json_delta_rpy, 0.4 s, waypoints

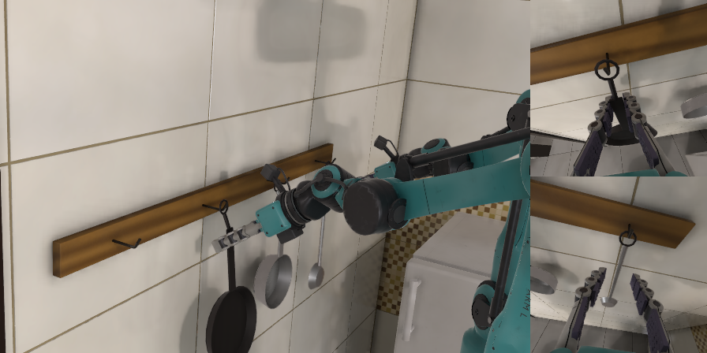R 443 -542 1502, 86 -14 -50, -16 -99 0, 48. L 548 -63 1502, 80 -13 -58, -16 -99 0, 18. Camera 103 1008 1949, 32 -91 -26, -93 -35 8

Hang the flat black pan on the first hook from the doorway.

{"right": {"position": {"x": 0.2, "y": 0.0, "z": -0.1}}, "left": {"position": {"x": -23.4, "y": 35.1, "z": 19.0}, "rotation": {"roll": 0.2, "pitch": 0.2, "yaw": 0.0}, "grip": 0.00}}
